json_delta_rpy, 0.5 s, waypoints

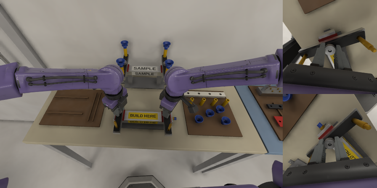R 415 -137 945, 0 0 -100, -77 63 0, 26. L 435 82 945, 0 0 -100, 80 -60 0, 26. Base. Camera 125 -4 1464, 61 -3 -79, -5 -100 0

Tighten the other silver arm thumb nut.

{"right": {"position": {"x": -1.6, "y": -0.3, "z": 0.8}, "rotation": {"roll": -0.1, "pitch": 0.1, "yaw": -70.6}, "grip": 0.00}, "left": {"position": {"x": 0.4, "y": 0.0, "z": 1.1}, "rotation": {"roll": 0.0, "pitch": 0.1, "yaw": -65.9}, "grip": 0.01}}
